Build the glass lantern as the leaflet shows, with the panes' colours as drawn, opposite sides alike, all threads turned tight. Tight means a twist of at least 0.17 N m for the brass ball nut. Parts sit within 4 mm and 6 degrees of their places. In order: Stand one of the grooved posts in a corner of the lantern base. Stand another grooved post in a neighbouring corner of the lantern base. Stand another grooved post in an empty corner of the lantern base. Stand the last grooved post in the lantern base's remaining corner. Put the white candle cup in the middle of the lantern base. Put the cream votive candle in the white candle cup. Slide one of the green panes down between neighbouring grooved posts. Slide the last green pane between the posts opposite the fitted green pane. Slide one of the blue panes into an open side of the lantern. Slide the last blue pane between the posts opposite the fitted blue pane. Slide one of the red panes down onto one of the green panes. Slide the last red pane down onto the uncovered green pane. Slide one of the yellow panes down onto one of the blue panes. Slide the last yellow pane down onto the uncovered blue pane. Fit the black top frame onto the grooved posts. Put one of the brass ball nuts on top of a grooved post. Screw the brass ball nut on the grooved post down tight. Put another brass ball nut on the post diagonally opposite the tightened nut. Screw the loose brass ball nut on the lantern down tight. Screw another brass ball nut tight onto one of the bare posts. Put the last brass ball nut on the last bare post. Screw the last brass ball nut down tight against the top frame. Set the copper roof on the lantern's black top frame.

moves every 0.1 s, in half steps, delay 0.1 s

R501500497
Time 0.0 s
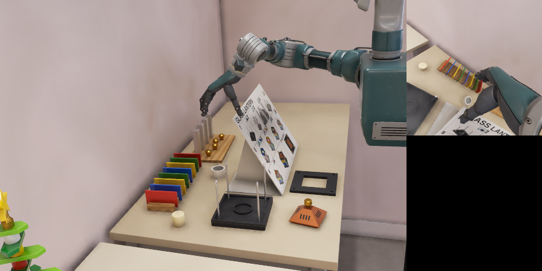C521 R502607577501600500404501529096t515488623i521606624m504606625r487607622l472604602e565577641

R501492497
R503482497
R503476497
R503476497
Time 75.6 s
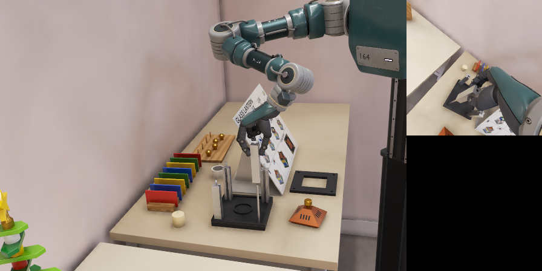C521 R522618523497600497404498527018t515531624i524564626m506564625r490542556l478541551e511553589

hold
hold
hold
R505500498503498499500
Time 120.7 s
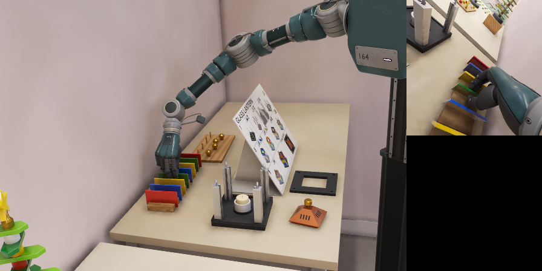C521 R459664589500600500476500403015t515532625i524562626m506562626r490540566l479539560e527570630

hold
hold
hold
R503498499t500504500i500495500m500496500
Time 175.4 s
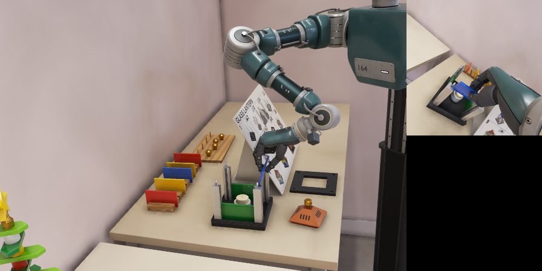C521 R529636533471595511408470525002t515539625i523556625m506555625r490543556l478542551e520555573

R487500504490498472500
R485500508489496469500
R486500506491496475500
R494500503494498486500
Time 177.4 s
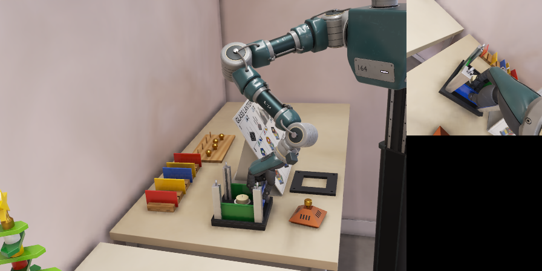C521 R526660535493600503403493525002t515539625i523556625m506555626r490543556l478542551e518571587

R501514498e503520508
Re502512505
hold
hold
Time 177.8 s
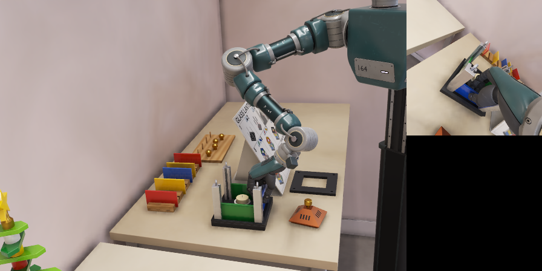C521 R526662535493600503403493525002t515539625i523555625m506555625r490543556l478542551e519574588

Rt502509497i499496498m500497498
Rt501503499i500498499m500499499
Rt500499500i500501500m500501500
Rt500499500i500501500m500501500
Rt500498500i500502500m500502500
Rt500498500i500503500m500503500
Rt500494499i500506500m500506500r500499501l500499501
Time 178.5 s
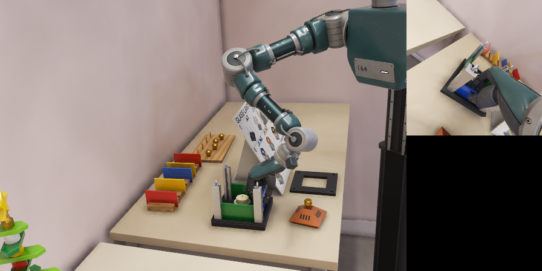C521 R526662534493600503403493525007t514536625i523558625m507558625r490543556l478542551e519574588

R504500502t500493500i500506500m500507500r500500503
Rr500499504l500499504
Rr500497504
Rr500498505l501499506
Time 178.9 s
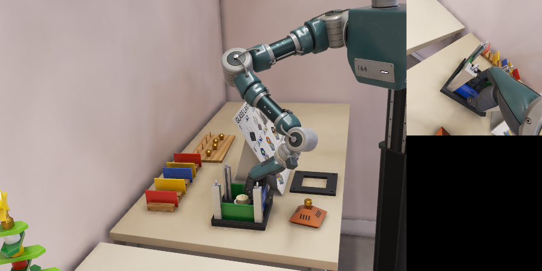C521 R526662535493600503403493525020t514529625i523564625m507564625r490542560l478540553e519574588

Rt501500500r500500504
Rr500501503l501499504
Rr500500502
hold
R503496499r500500501
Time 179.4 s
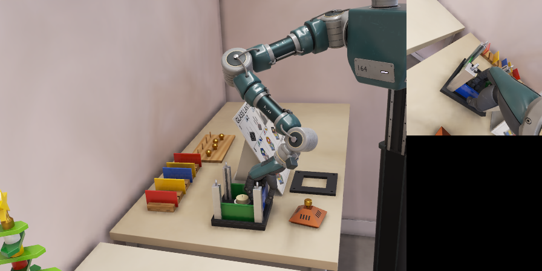C521 R526662535493600503403493525020t515529625i523564625m507565625r490540565l479539559e519574588

R503480499r500500501
R503460499
R503440499
R503428499e491456509
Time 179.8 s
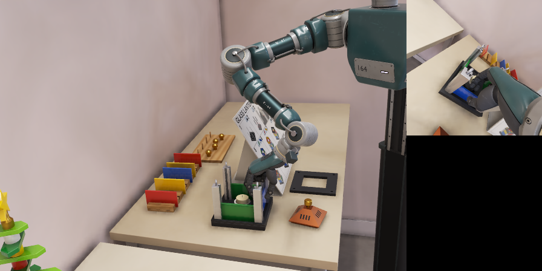C521 R526655535493600503403493525020t515529625i523564625m507565625r490540566l479539560e517570590

R503420499e490448511
R503420499t500503500i500498500m500497500e492450511
R497428501t500505499i500499500m500498500
R487440504501496498500t500509498i500497499m499497499r500500497l500501498
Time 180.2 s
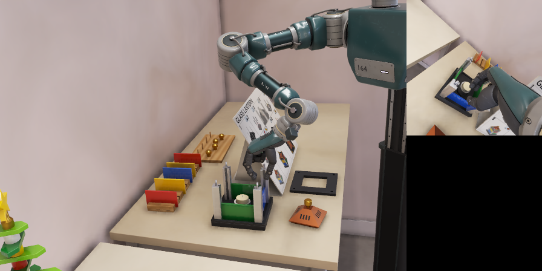C521 R526639535493600502403493525016t515532625i523563625m507563625r490540566l479539560e516560592

R462454512501488498500t500502500i501500500m500499500r500499500l500501500
R436466519500478500500t500503499i500498500m500498499r500500499l500500499
R406482528500462500500t500496501i500500501m500500501r500500501l500500501e499456601
R387494536500448500500e509464617
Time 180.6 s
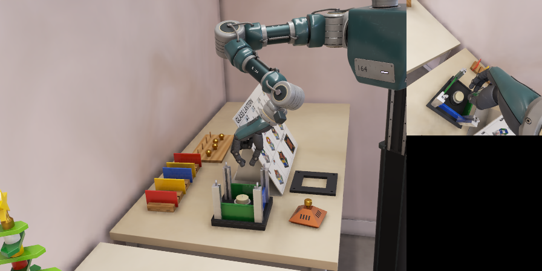C521 R516631538494600502401494513010t515536624i524561625m506561625r490540565l479539559e515554601

R381500542498442499500r500500501e518476629
R385506548499440497500e526488622
R393508557501440498500e533500614
R402508566500440500500e537510603
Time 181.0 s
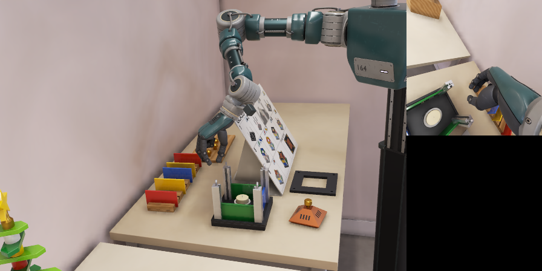C521 R488633549497600501406497466015t515532624i524562626m506562626r490540566l479540559e520548632

R417508576498444499500e539514590
R435508581498448499500e536512573
R453508573500458500500e527500548
R468504562500466500500
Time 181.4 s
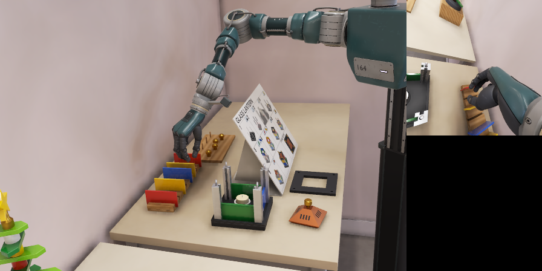C521 R473635565498600500425498434015t515532624i524562626m506562626r490540566l479540559e527549647

R476504555500470500500
R478504556500470500500e517510527
R480508560502470501500e518530530
R483510563502468501500
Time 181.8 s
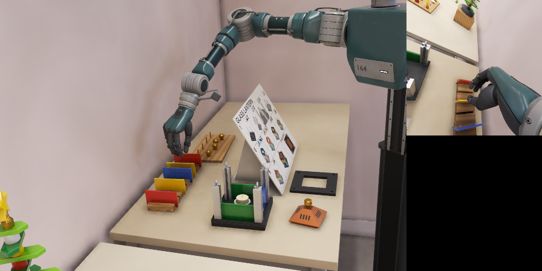C521 R468636576499600499439499421015t515532624i524562626m506562626r490540566l479540559e529549651

R484510561502468501500
R483518563500466500500e512544511
R483532568500464500500e504546502
R485548564502468501500e493538487
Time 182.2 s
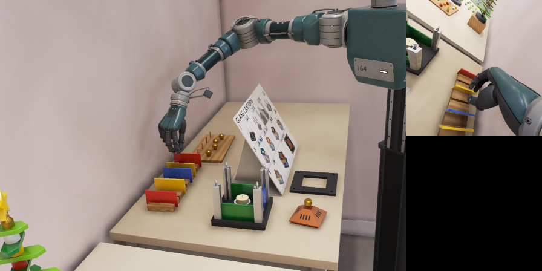C521 R463641592500600500463500407015t515532624i524562626m506562626r490540566l479540559e533559656

R487556547502474501500
R494556529502482501500
R498546512500490500500
R503528504
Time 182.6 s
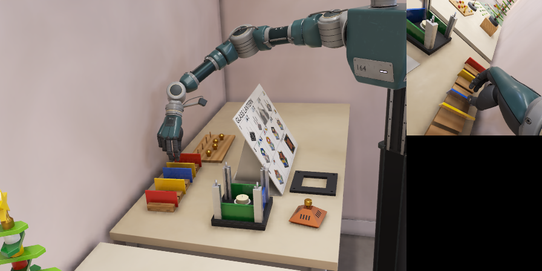C521 R461652599500600500476500403015t515532624i524562626m506562626r490540566l479540559e530566652

hold
hold
R503496499502500501500
R503498499
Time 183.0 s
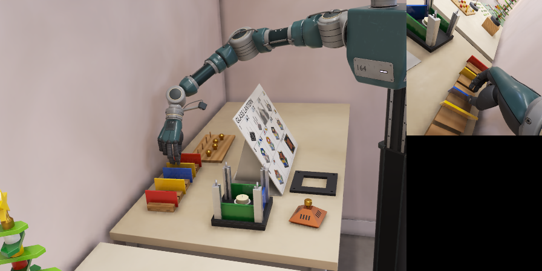C521 R461654600500600500476500403015t515532624i524562626m506562626r490540566l479540559e530566651

hold
hold
hold
R505510498
R505526498500502500500
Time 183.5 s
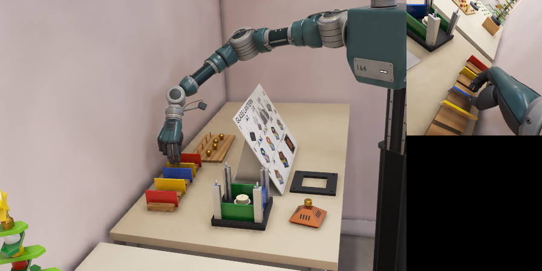C521 R461654599500600500476500403015t515532624i524562626m506562626r490540566l479540559e530566651

R505536498
R505538498
R504534500
R503524499
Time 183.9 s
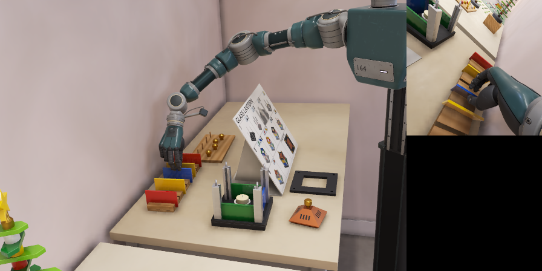C521 R461661599500600500476500403015t515532624i524562626m506562626r490540566l479540559e530570649

R503512499
hold
hold
hold
Rt500506500i500494500m500494500
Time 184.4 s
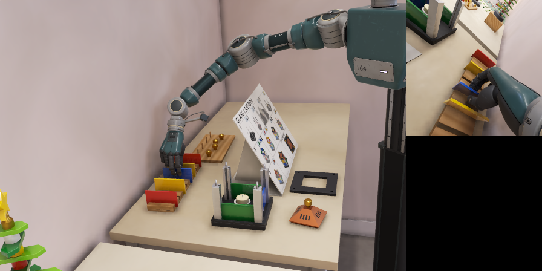C521 R461665599500600500475500403015t515532624i524562626m506562626r490540566l479540559e529573647

hold
Rt500506500i500493500m500494500
Rt500505500i500493500m500494500
Rt500502499i500498499m500498499
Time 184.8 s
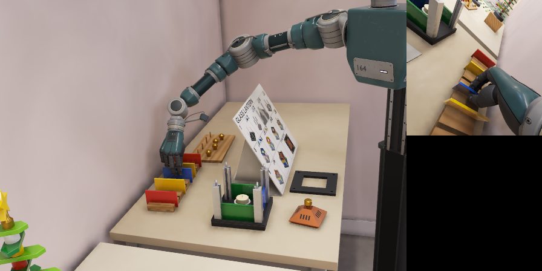C521 R461665599500600500475500403003t515537625i524555627m506555626r490540566l479540559e529573647

Rt500507497i499497498m500497498r500500499l500500499
Rt501512495i499496497m500496497r500500497l501500497
hold
Rt501511497i499494498m499495498r500500497l501500497
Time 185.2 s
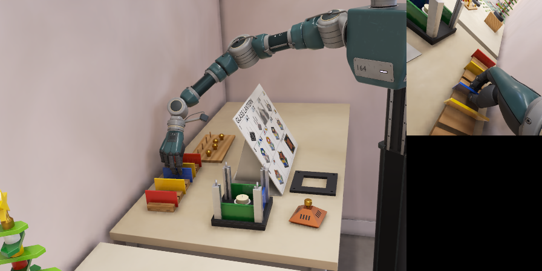C521 R461665599500600500475500403002t515538624i524555625m507555626r490540563l479540557e529573647

Rt501510497r500500497
Rr500500497l500500498
hold
Rm500495497r500501497l500501498
R504486500
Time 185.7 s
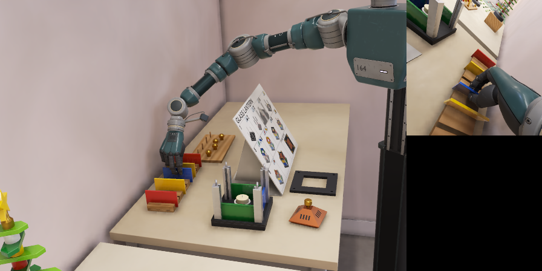C521 R461665599500600500475500403002t515538624i524555626m506555626r490540560l479540554e529573647

R504470500
R507450495497496501500r499501498l500501498
R513434484497490501500
R526422468495474502500
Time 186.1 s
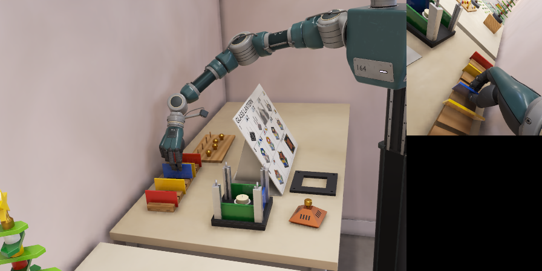C521 R462658599500600499477499403002t515538624i524555626m506555625r490541557l479541552e531568651

R541418447491450504500r500502499e494474499
R552418430487432502500
R559420418484420501500
R562426411482414500500
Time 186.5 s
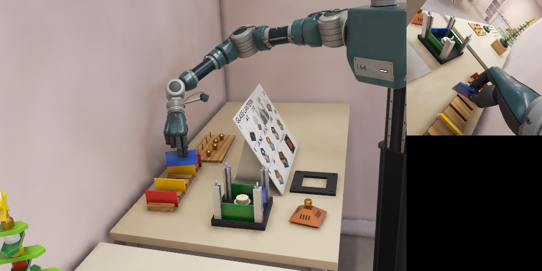C521 R470641587499600492516492402002t515538624i524555626m506555625r490543556l478542551e529564649

R563428409483414498500
R564432407483414493500e457498414
R564438407485416490500e454496397
R560450412489424490500e460500391
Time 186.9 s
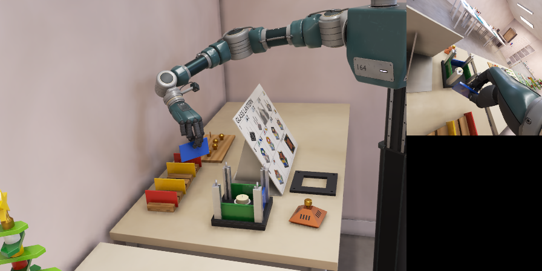C521 R482628570508598482564481426002t515538624i524555626m506555625r490543556l478542551e523564639

R555468420491436491500e469506396
R545490436493450492500e480512408
R537514451497466494500e489516426
R526530468498478495500
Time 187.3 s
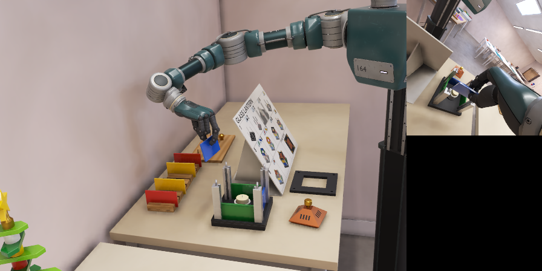C521 R493621552524596483590472468002t515538624i524555626m506555625r490543556l478542551e516565616

R516538483499488497500
R508530493
hold
R504500497
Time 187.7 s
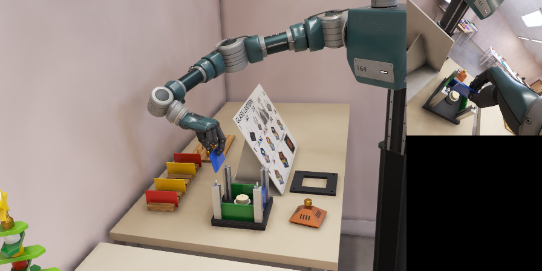C521 R496628549527595485592470475002t515538624i524555626m506555625r490543556l478542551e516568611

hold
hold
hold
hold
Re497490492
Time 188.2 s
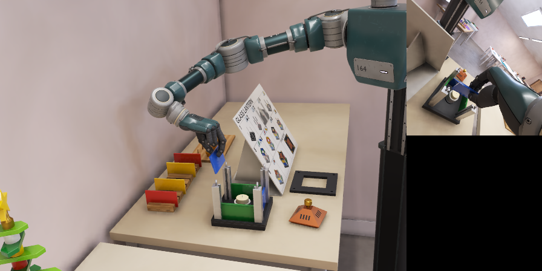C521 R496628549527595485592470475002t515538624i524555626m506555625r490543556l478542551e516568611

Re495480488
Re494474486
Re497478489
R504498500e497482489
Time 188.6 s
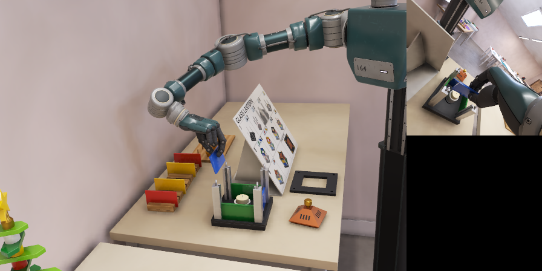C521 R496628549527595485592470475002t515538624i524555626m506555625r490543556l478542551e515563610

Rt502510497i498493498m500495498e497490489
hold
hold
hold
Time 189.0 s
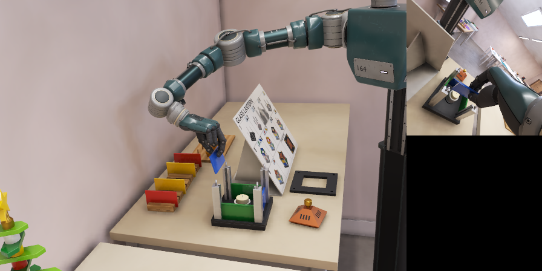C521 R496628549527595485592470475002t515538624i524554626m507555626r490543556l478542551e515561609

R505510498499502497500
R506522497498504495500
R505526496e503536486
R504522497499500497500
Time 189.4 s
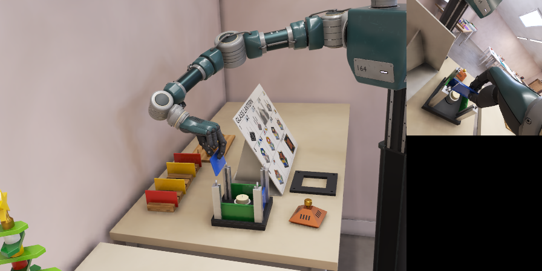C521 R496631548529594484591467474002t515538624i524554626m507555626r490543556l478542551e516565608

R504516500
R504508500
R503504499
R500502500502498501500
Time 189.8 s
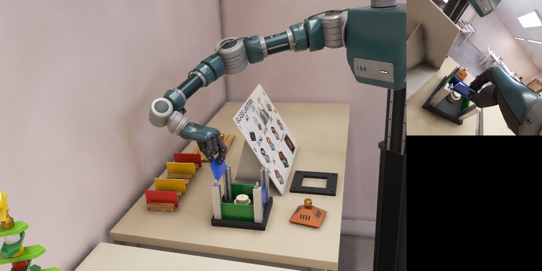C521 R496634548530594484591466474002t515538624i524554626m507555626r490543556l478542551e516568607

R497500501502496501500
R499500502500496500500
R504502502503496499500
R508502502
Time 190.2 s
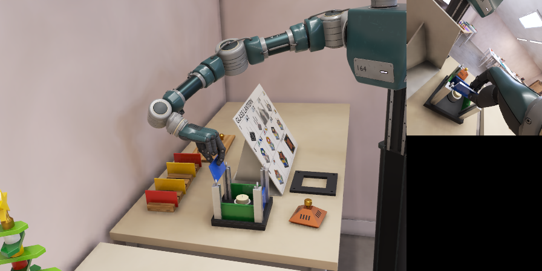C521 R495635548530594485591467476002t516538624i524554626m507555625r490543556l478542551e516568605

R507502499504500500500
R505502498507500499500
R504500497506502501500
R503498499505506503500
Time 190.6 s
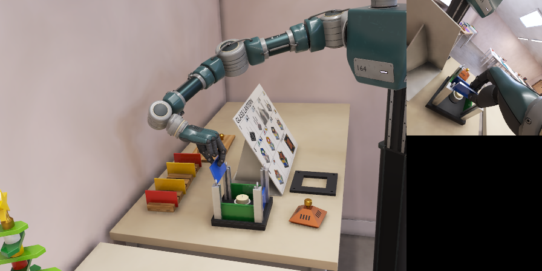C521 R496636548531594489591467475002t516538624i524554626m507554625r490543556l478542551e516569603

R506496501506510510500
R512496499507508517500
R515496497508504524500
R518498491510500528500
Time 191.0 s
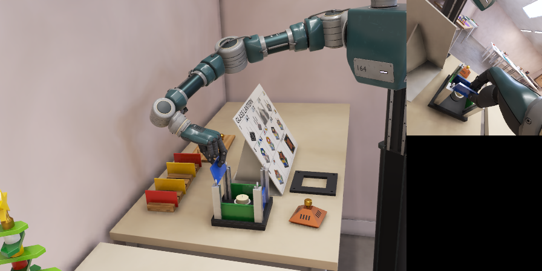C521 R497636548522597492592476469002t515538624i524554626m507555626r490543556l478542551e516564610

R521500491510496528500
R520500492509496525500e500468513
R513500496505498516500
R505502498
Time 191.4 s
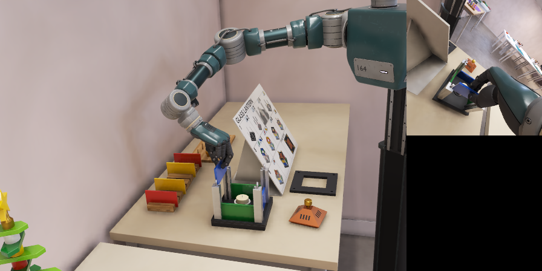C521 R499636547503600499595497470002t515538625i524554626m507555626r490543556l478542551e515558613

hold
R503500499
hold
hold
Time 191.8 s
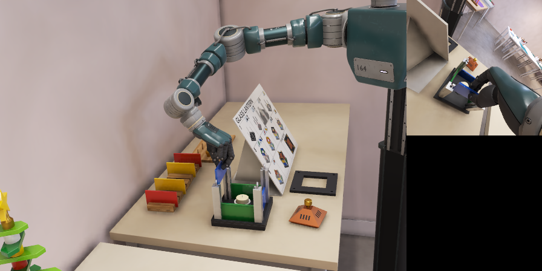C521 R499637547502600499595498470002t515538625i524554626m507555626r490543556l478542551e515559613

R504508500
R504522500
R503536499
R503544499
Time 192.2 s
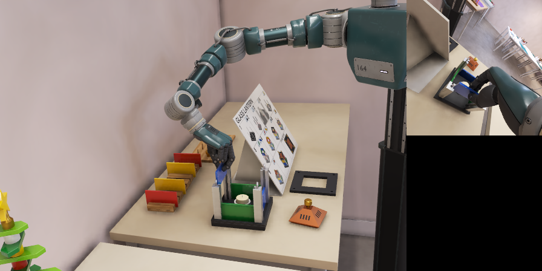C521 R499640547503600499595497470002t515538625i524554626m507555626r490543556l478542551e515561612

R504554497
R504558497e503532477
R503558499e505530478
R503554499e505532478
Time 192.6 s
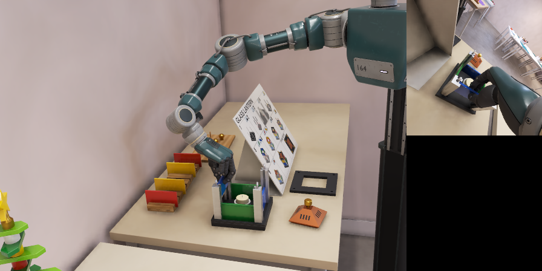C521 R499652547503600500595497470002t515538625i524554626m507555626r490543556l478542551e516568608

R504542500t503511496i498494497m499497498e505528482
R504528500
R504518500
R503514499
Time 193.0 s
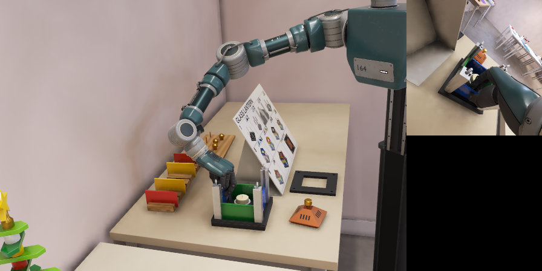C521 R499661547503600499595497470002t516538624i523554625m506555625r490543556l478542551e517572605

hold
hold
hold
Rt501505499i500497499m500498500
Rt501500500i500499500m500499500
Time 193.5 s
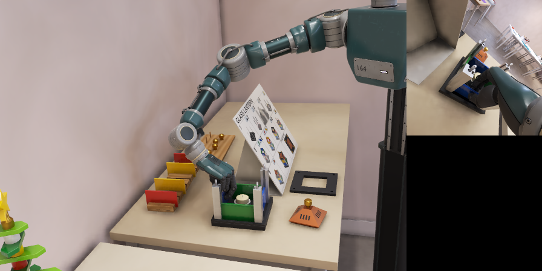C521 R499662547502600499595497470002t516538624i523554625m506555625r490543556l478542551e517573605

Rt500499500i500501500m500501500
Rt500499500i499502500m500502500
Rt500499500i500503500m500503500
Rt500498500i500503500m500503500
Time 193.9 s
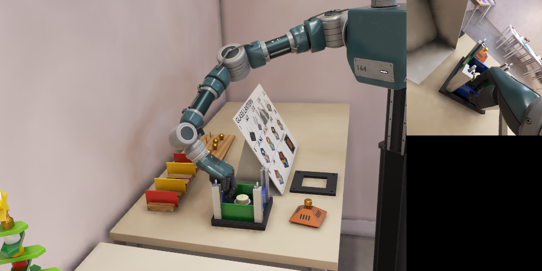C521 R499662547502600499595497470005t515536625i523556626m506556626r490543556l478542551e517573605

Rt500493500i500507500m500507500r500498503l500499501
Rt500494500r500497504l500498505
Rr500500505l500499504
Rr500499504
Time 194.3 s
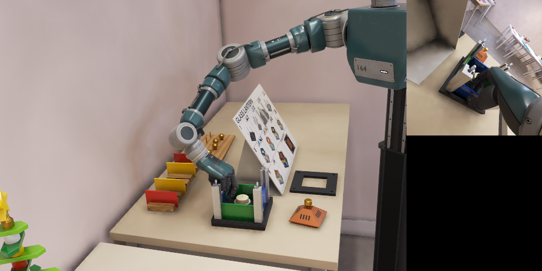C521 R499662547502600499595497470019t515530625i523563626m506564626r490541559l478540554e517573605

Rr500500502l501500502
Rr500500502
Rr500500502l500500502
Rr500499503l500500502
Rr500500502
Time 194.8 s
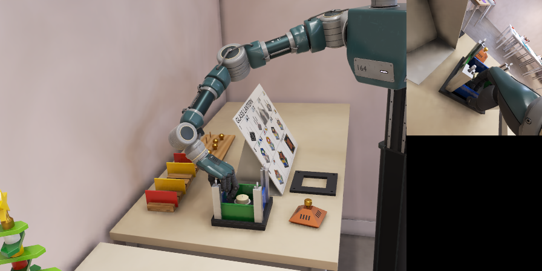C521 R499662547502600499595497470020t515529625i523564626m506564626r490540565l478540558e517573605

Rr500500502
Rl500499501
R504490500
R504472500l501500501
R503450499
R502432501e494460520
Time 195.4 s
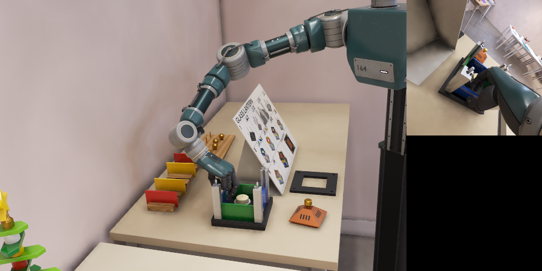C521 R499659547502600499595497470020t515529625i523564626m506564626r490540566l479539560e516570607

R502422501e495454522
R502420501e496458521
R503426499500502500500t500503499i500498499m500498499e496466516
R497438501500504500500t500507498i500496499m500496498r500500498l500500499e498472512
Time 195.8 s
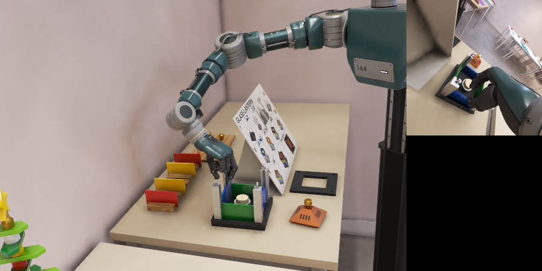C521 R499645547502600499595498470020t515529625i523564626m506564626r490540566l479539560e515563611

R482458504500514500500t500502500i500499500m500499500r500500499l500499500
R461480509500528500500t500504500i500499500m500498500r500500499l500500499
R441502514501548498500t500507498i500497499m500497499r500500497l500500497
R427518518500570500500t500498500i501501500m501500500r500500501l500500501e502514522
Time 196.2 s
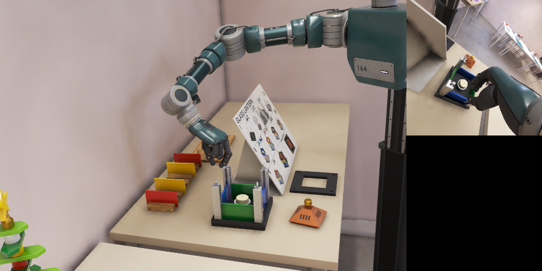C521 R493635548502600499590498456012t515534624i523561625m506561625r490540565l479539559e516559616

R416530522502586501500t500496501i501501501m500501501e508514531
R409538523502598501500l500500502e508522531
R407546522502602501500
R410548521501600503500
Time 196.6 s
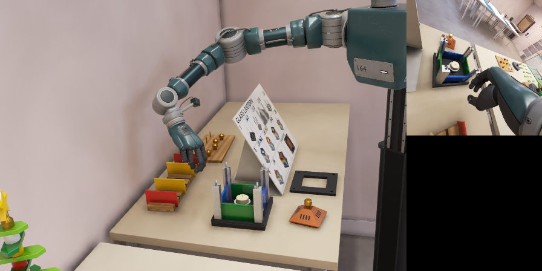C521 R474643553502600500545499410014t515532624i524561626m506561626r490540566l479539560e517563622

R416544519501592503500
R425538517501576503500
R441532514501554503500
R457526509501528503500
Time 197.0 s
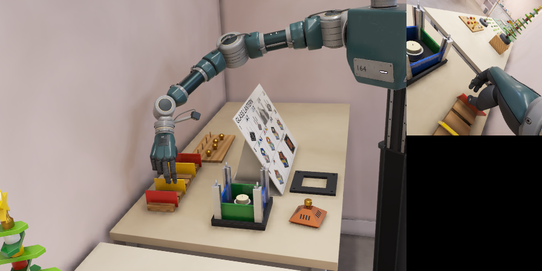C521 R456652557501600500485500401014t515532624i524561626m506561626r490540566l479539560e518568622

R475514505499512502500
R492506503
hold
hold
